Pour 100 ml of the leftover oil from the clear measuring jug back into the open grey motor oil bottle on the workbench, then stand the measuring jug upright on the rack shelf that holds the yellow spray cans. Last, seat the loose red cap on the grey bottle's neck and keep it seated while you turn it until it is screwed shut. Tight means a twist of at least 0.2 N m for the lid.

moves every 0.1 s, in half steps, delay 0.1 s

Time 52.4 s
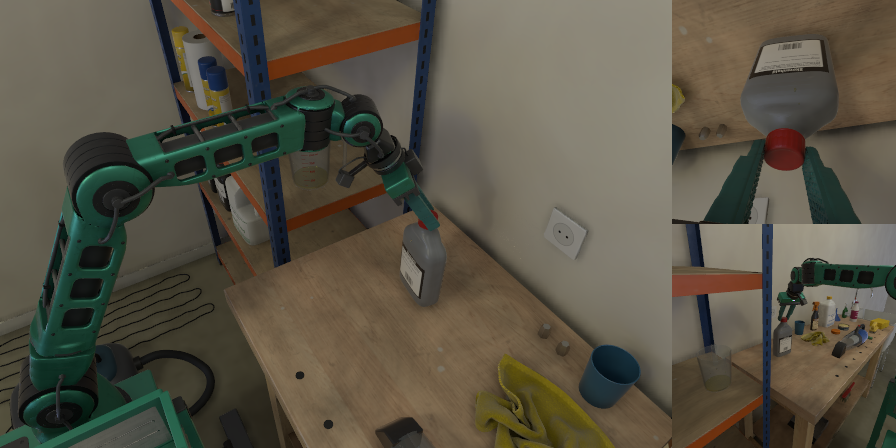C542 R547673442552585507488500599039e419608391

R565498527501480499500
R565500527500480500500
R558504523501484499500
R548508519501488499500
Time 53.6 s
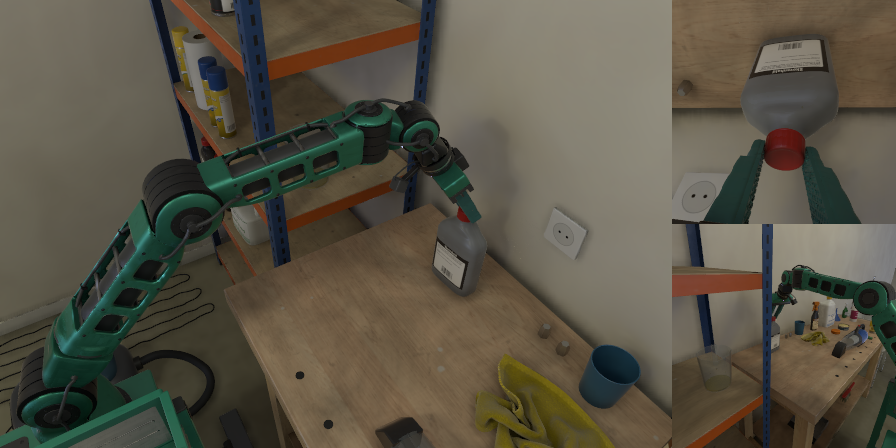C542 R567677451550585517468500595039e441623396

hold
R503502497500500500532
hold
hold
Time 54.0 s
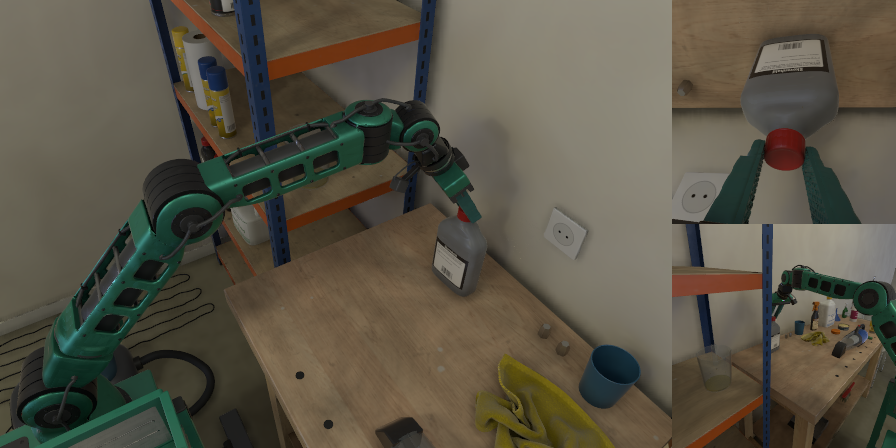C542 R567677451550585517468500595039e441623396

hold
hold
hold
R497494497
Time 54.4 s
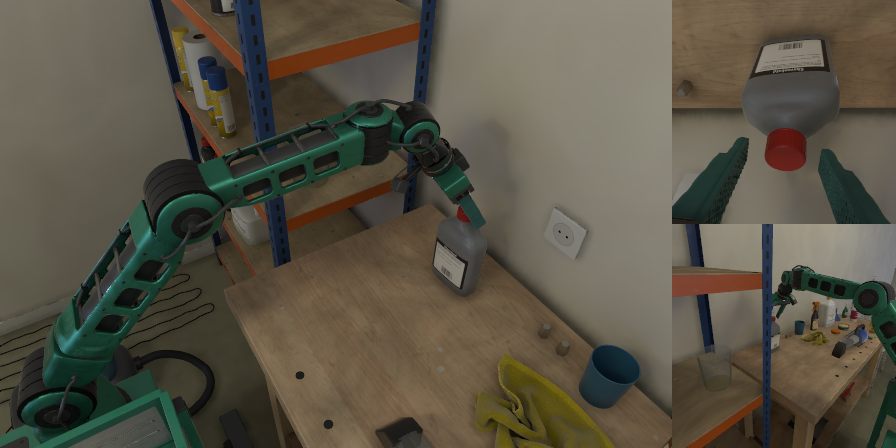C542 R567678451550585517468500595071e441624396

R493486496
R483470492
R470454488
R454440481
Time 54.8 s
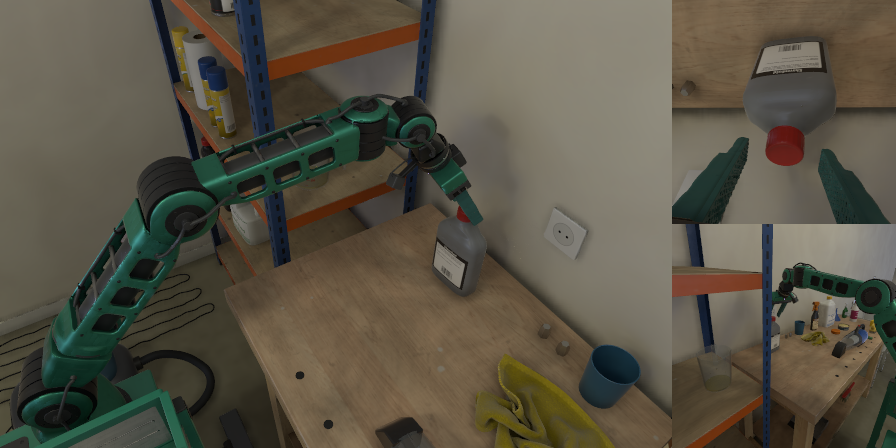C542 R565673450550585517468500595071e439622395

R440438475
R433438474
R432440473
R446454475
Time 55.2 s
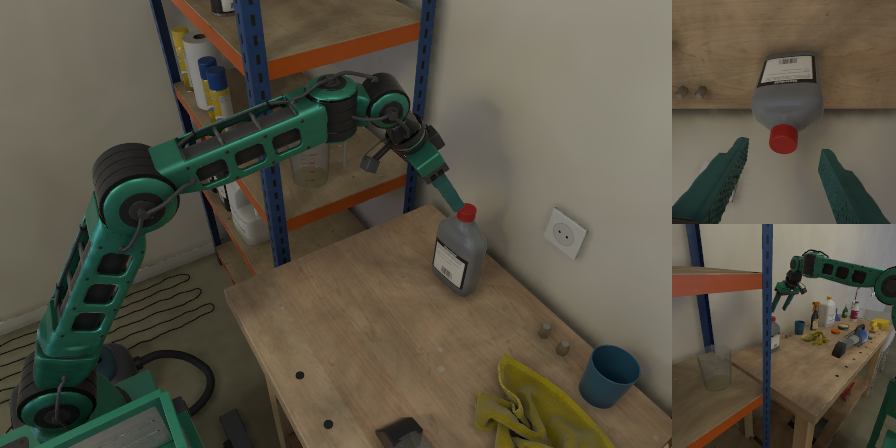C542 R550659445551585517468500595071e424610389

R463468484
R480484492
R493494496
hold
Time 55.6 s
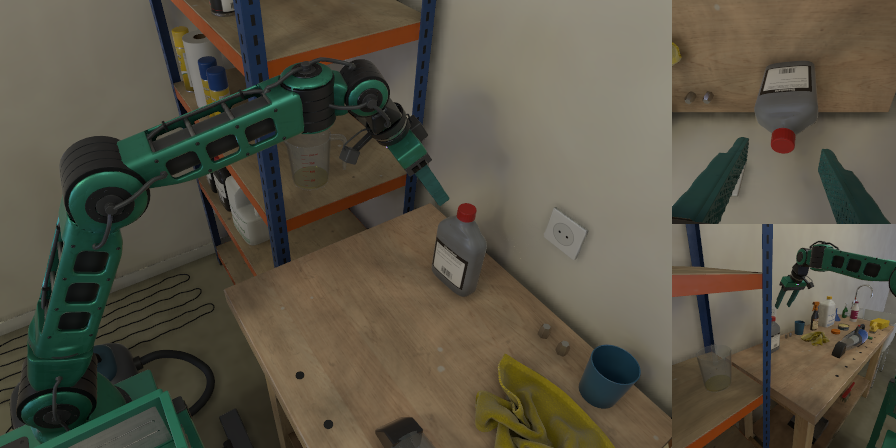C542 R544654443550585517468500595071e418607387

R503500497
hold
hold
hold
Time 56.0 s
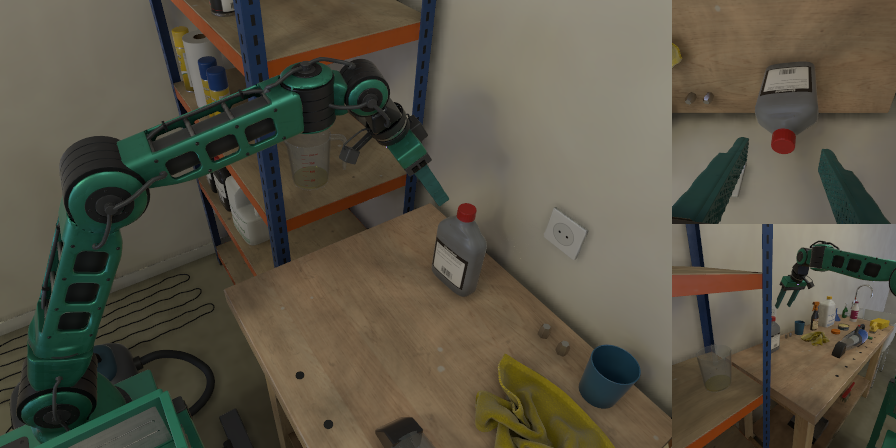C542 R544654443550585517468500595071e419607387

hold
hold
hold
hold
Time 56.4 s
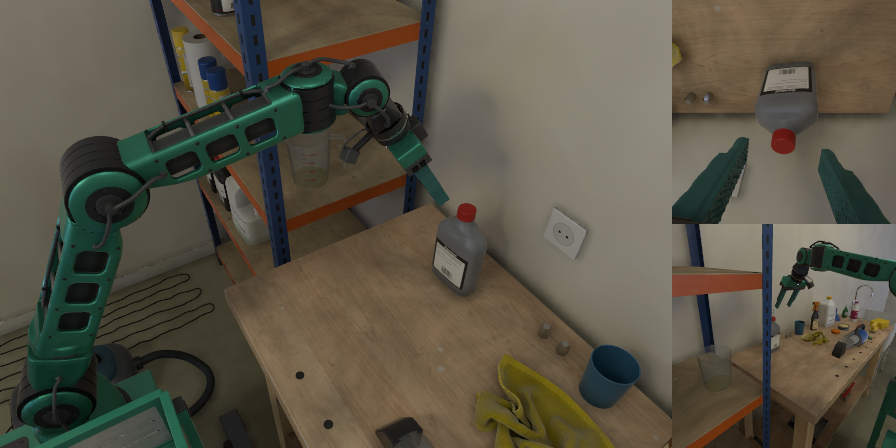C542 R544654443550585517468500595071e419607387

hold
hold
hold
hold
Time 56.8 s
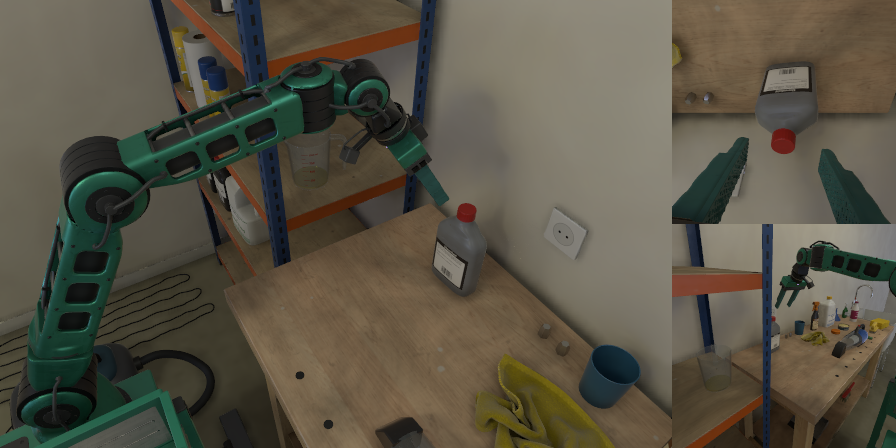C542 R544654443550585517468500595071e419607387

hold
hold
hold
hold
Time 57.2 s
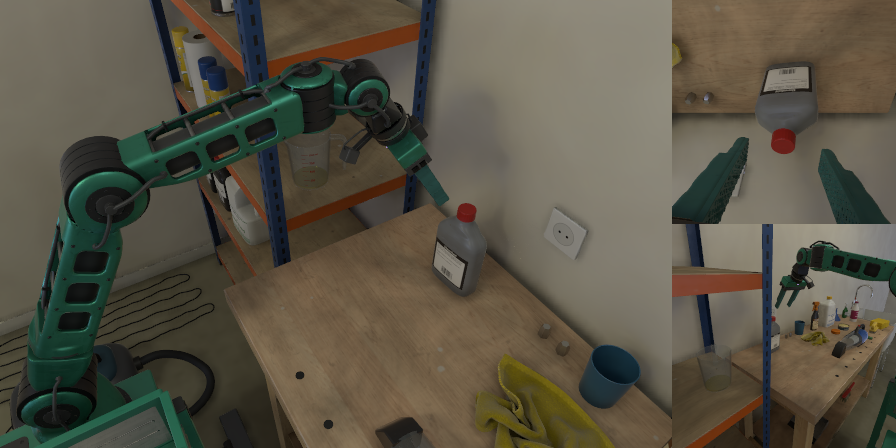C542 R544654443550585517468500595071e419607387

done
